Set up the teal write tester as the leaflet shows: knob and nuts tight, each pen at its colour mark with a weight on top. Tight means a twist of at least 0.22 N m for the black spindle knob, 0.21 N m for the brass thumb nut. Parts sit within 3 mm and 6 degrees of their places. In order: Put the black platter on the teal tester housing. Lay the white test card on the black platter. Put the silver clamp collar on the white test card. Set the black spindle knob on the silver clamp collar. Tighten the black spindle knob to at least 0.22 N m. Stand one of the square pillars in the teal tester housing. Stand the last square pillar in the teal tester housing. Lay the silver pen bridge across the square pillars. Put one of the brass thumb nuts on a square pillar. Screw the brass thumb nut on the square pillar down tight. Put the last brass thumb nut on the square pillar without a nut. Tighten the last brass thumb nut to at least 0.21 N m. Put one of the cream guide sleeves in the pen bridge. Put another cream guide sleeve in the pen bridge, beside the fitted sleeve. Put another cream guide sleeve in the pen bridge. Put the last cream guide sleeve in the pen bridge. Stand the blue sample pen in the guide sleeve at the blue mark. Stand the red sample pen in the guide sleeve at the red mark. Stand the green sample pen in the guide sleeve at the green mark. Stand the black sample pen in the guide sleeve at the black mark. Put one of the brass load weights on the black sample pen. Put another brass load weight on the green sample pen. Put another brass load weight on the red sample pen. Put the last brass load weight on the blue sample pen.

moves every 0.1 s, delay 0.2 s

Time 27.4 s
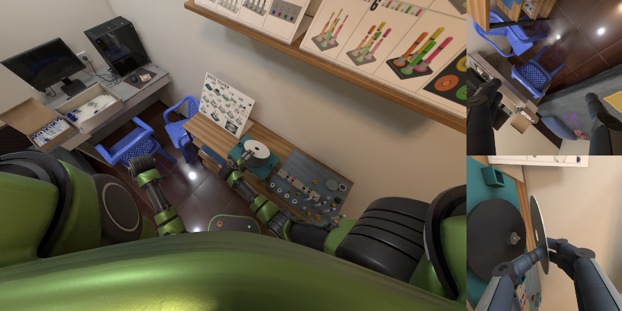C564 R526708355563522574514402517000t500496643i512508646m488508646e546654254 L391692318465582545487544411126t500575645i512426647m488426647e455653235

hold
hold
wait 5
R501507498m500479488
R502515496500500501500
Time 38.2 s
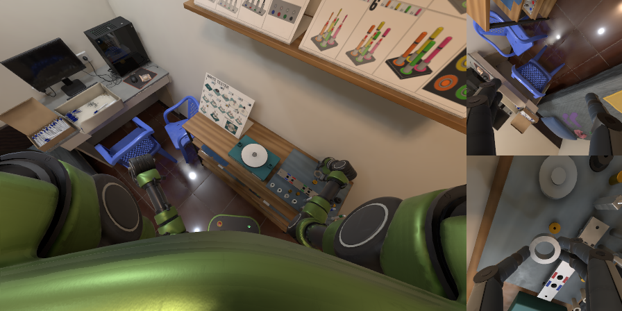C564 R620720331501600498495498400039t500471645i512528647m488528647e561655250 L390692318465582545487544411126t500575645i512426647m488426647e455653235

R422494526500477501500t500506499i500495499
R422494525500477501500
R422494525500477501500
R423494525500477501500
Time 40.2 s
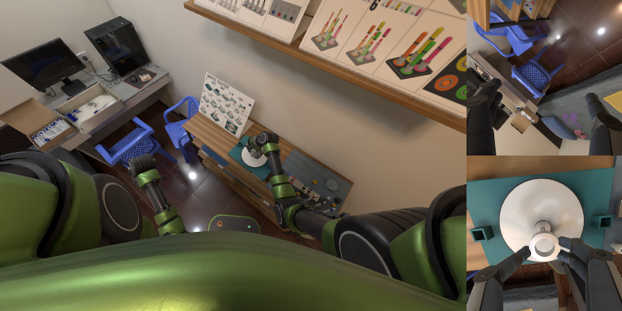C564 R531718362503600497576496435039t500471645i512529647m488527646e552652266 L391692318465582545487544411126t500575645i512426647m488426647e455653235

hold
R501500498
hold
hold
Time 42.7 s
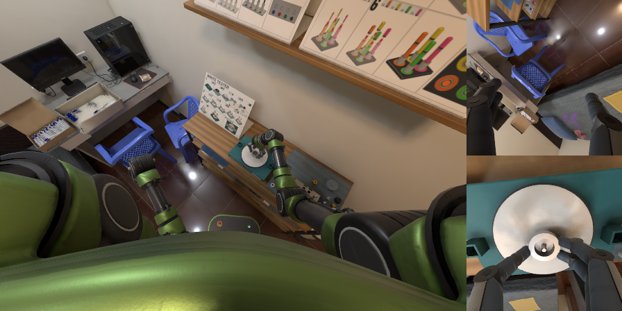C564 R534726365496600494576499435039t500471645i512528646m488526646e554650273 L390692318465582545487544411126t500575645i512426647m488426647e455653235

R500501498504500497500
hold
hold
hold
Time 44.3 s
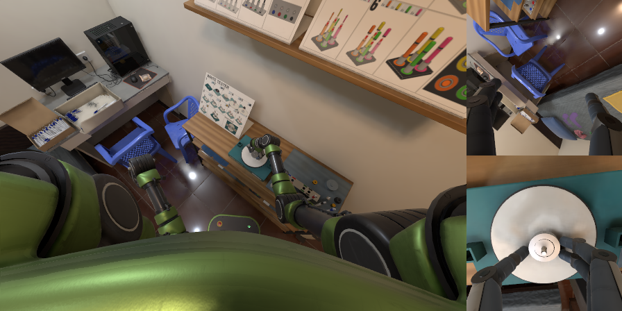C564 R534728365501600500575499434054t500464646i512536647m488534646e553651270 L391692318465582545487544411126t500575645i512426647m488426647e455653235

hold
Rt500499500
R501497499
R501487499
R503476498500498500500t500504500i500496500m500496500
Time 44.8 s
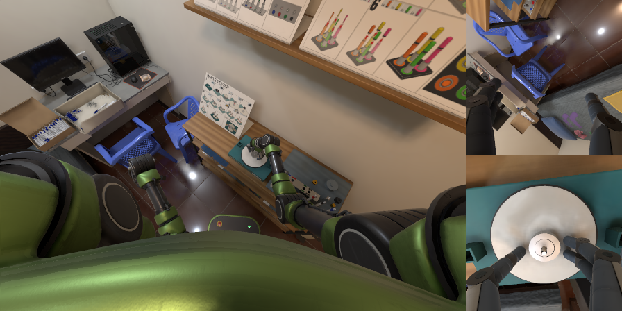C564 R534727365501600500575499434059t500462646i512538647m488537646e553651270 L391692318465582545487544411126t500575645i512426647m488426647e455653235

R515469495500492500500t500507500i500493500m500494500
R530469491500485499500t500507499i500494499
R549478486501476498500t500503500i500497500m500498500
R562490481501469497500t500505500i500495500m500495500
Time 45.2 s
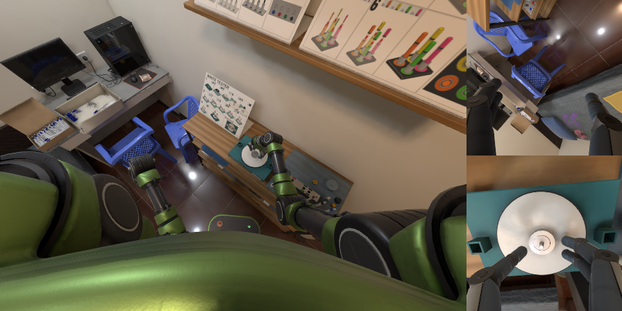C564 R539719364502600500580499440049t500467645i512533647m488533646e555652268 L391692318465582545487544411126t500575645i512426647m488426647e455653235

R571502477500464495500m500495500
R575509474500462494500i500496500
R576513473501461492500t500510498i500493499m500493499
R576515472501461491500t500501500i500499500m500499500
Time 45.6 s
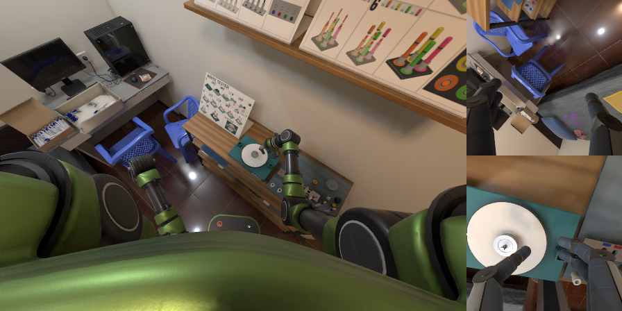C564 R560718357506600503596495474040t500471645i512528647m488528646e559652267 L390692318465582545487544411126t500575645i512426647m488426647e455653235

R575516472502461490500t500499500
R575516472502461489500
R575516471503460487500
R575515470503460486500
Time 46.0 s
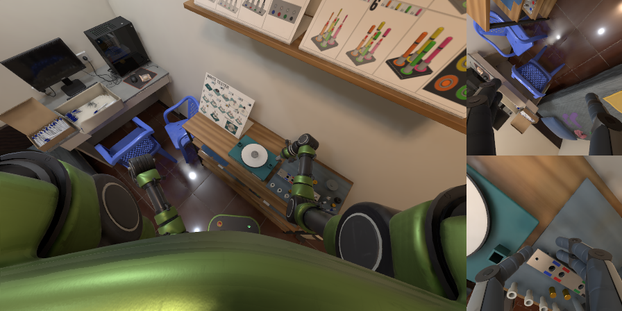C564 R589724348515598512596483524037t500472645i512527647m488527646e565651266 L390692318465582545487544411126t500575645i512426647m488426647e455653235

R575512468503459485500
R575509466501458486500
R575504464498457488500
R574500462494456490500
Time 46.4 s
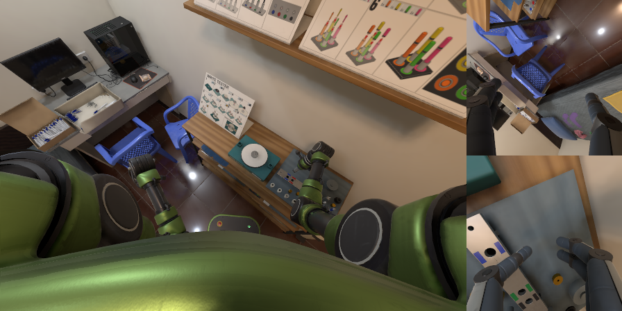C564 R611727339521595523575469558038t500472645i512527647m488527646e568652264 L390692318465582545487544411126t500575645i512426647m488426647e455653235

R572496458490457493500
R569494454487459496500
R564494447484463500500
R558496441482467503500
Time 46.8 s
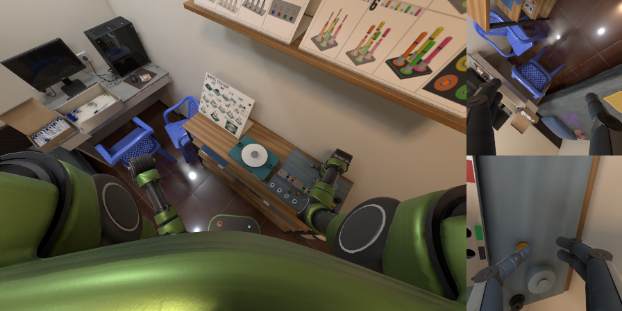C564 R638727324515596524530472591038t500472645i512527647m488527646e576650265 L390692318465582545487544411126t500575645i512426647m488426647e455653235

R550500435482472505500
R542504433483476506500
R531507440486481505500
R521507453490486504500
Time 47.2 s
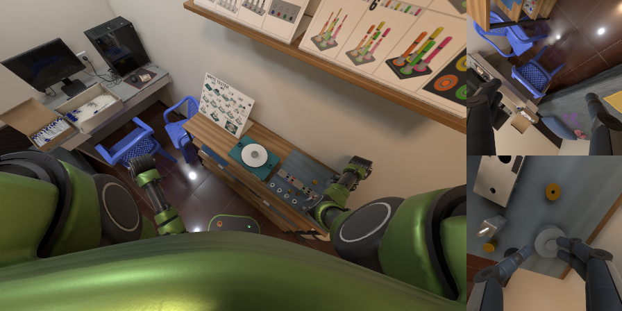C564 R654727303503600509500491600038t500472645i512527647m488527646e585647266 L390692318465582545487544411126t500575645i512426647m488426647e454653235

R512505471494492502500
hold
hold
R500499498
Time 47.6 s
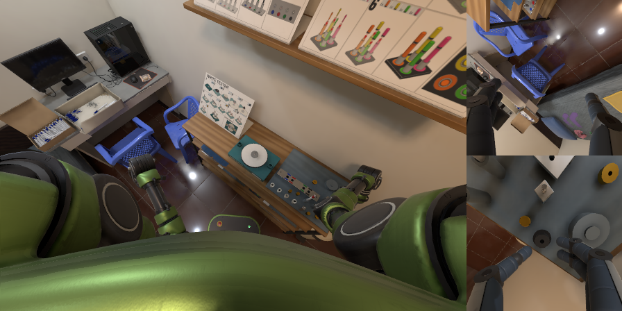C564 R658729294499600502491498600038t500472645i512527647m488527646e588646265 L390692318465582545487544411126t500575645i512426647m488426647e454653235

hold
hold
hold
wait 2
R498499500
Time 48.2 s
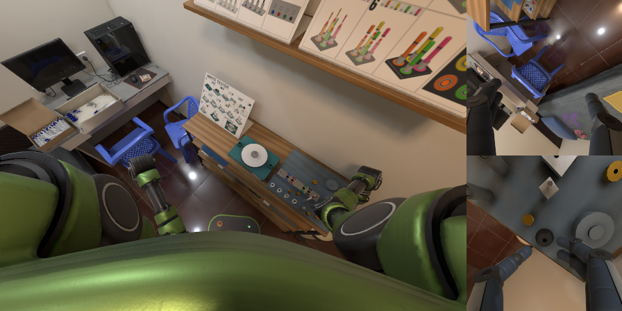C564 R658729293499600502491498600038t500472645i512527647m488527646e588646264 L390692318465582545487544411126t500575645i512426647m488426647e454653235

hold
hold
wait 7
R500508499
R500518498500500499500t500503500i500497500m500497500
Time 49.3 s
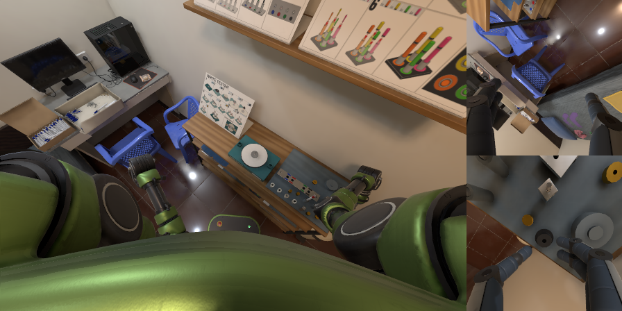C564 R658729293499600502491498600038t500472645i512527647m488527646e588646264 L390692318465582545487544411126t500575645i512426647m488426647e454653235

R499525498t500505499i500496499m500496499
R499525498t500502500i500497500m500497500
R499517499t500504500i500495500m500496500
R499509499500501500500t500503501
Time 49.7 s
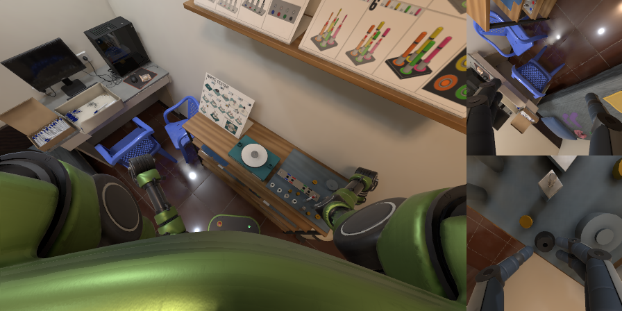C564 R658737293500600501491499600032t500475645i512524646m488524646e590645266 L390692318465582545487544411126t500575645i512426647m488426647e454653235

R499503499t500504500i500496500m500496500
Rt500504500i500496500m500496500
Rt500503499i500498500m500498500
Rt500511497i500492498m500493498
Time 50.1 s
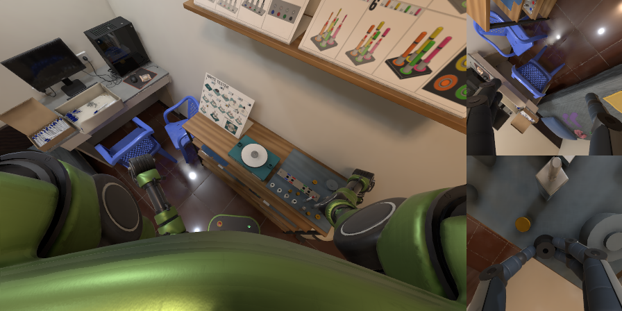C564 R658738293500600501492499600025t500479645i512520646m488520646e592644267 L390692318465582545487544411126t500575645i512426647m488426647e454653235

Rt500517493i500486495m500488496
Rt500517493i500485495m500487495
R499493500t500515494m500486495
R499482500t500514495
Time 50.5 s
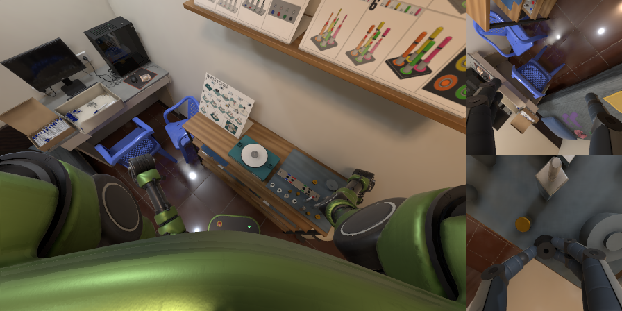C564 R658738293500600501492499600020t500482644i512519646m488520646e592644267 L390692318465582545487544411126t500575645i512426647m488426647e454653235

R495473506501497500500t500513495
R488470515501492500500i500487496m500487496
R481473524500487500500
R475478529500483500500
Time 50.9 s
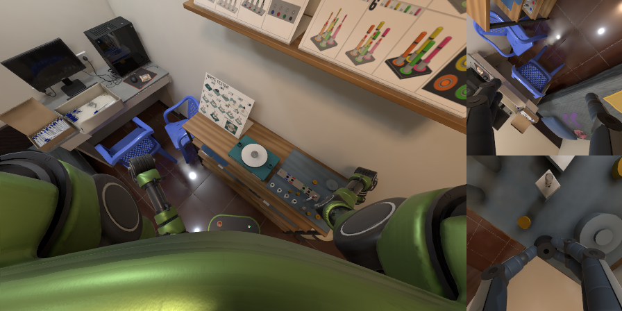C564 R656730296500600502487498599020t500482644i512519646m488520646e588646265 L390692318465582545487544411126t500575645i512426647m488426647e454653235

R471483530500479501500
R466487529500476501500t500512496i500488496
R459489530501472501500m500488496
R449490534501466501500
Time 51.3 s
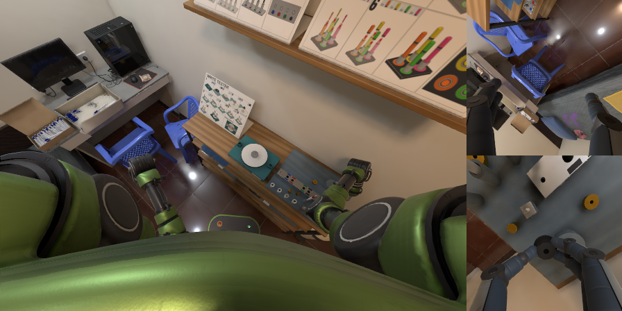C564 R646725306499600501463498593020t500482644i512519646m488519646e580649265 L390692318465582545487544411126t500575645i512426647m488426647e454653235

R440491536501461501500i500489496
R434491538501457501500
R430492537501455501500t500511496m500489496
R428492537501454501500
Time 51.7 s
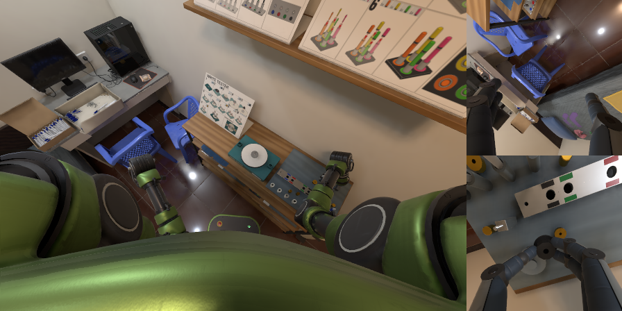C564 R627722319497600501426497568020t500482644i512518646m488519646e568652260 L390692318465582545487544411126t500575645i512426647m488426647e455653235

R428493536501453501500
R427493536501453502500
R427493536501453502500
R427493536501454502500
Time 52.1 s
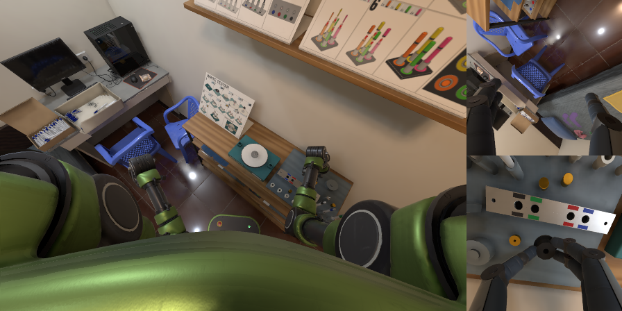C564 R606720330497600500404497526020t500481645i512518646m488519646e560654255 L390692318465582545487544411126t500575645i512426647m488426647e455653235

R427493535501454502500
R427493535501454502500
R427493536501454502500
R427493536501454502500
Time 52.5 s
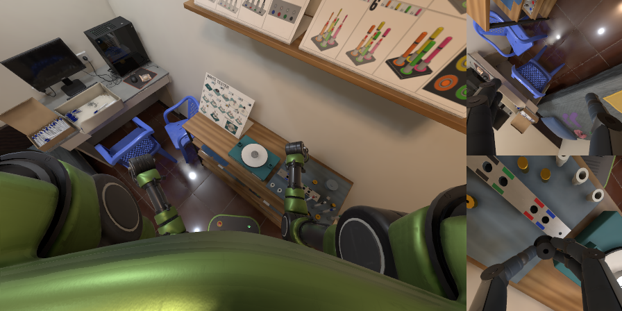C564 R581718342496600497404495473020t500481645i512518646m488519646e556655253 L390692318465582545487544411126t500575645i512426647m488426647e455653235

R426493536500454502500
R426494535500454502500
R426495535501454502500
R427497534501455502500
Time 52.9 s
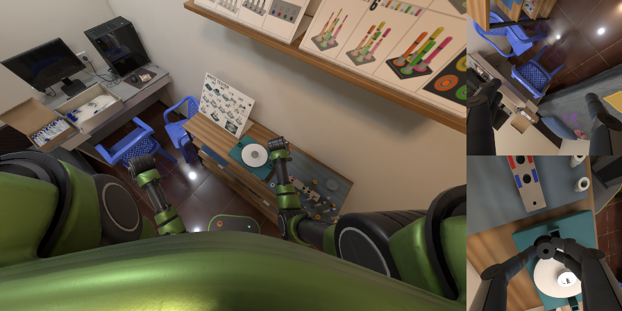C564 R554715355497600494436494424020t500481645i512518646m488519646e554654258 L391692318465582545487544411126t500575645i512426647m488426647e455653235

R434499531501459502500
R446502525501467501500
R464504517501477501500
R481503509
